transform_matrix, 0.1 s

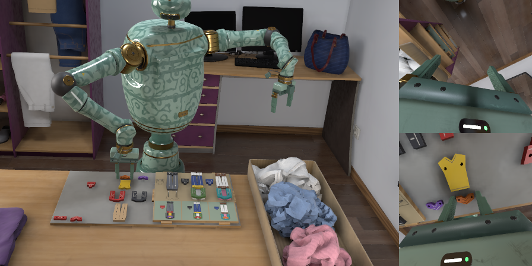R 210 -379 27, 0 -1 -100, -67 -74 1, 46. L 456 326 239, 0 0 -100, 0 100 0, 110. Base. Camera 1563 -1374 1042, -62 65 -43, 71 71 6
right matrix: 0.738 -0.674 -0.001 0.210 -0.674 -0.738 -0.009 -0.379 0.005 0.007 -1.000 0.027; gripper: 0.046
left matrix: -1.000 -0.001 0.000 0.456 -0.001 1.000 0.000 0.326 0.000 0.000 -1.000 0.239; gripper: 0.110
base: 0.000 0.000 0.000

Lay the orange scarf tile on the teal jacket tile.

right matrix: 0.739 -0.674 0.000 0.210 -0.674 -0.739 -0.009 -0.378 0.006 0.007 -1.000 0.026; gripper: 0.034
left matrix: -1.000 -0.001 0.000 0.456 -0.001 1.000 -0.001 0.327 0.000 -0.001 -1.000 0.239
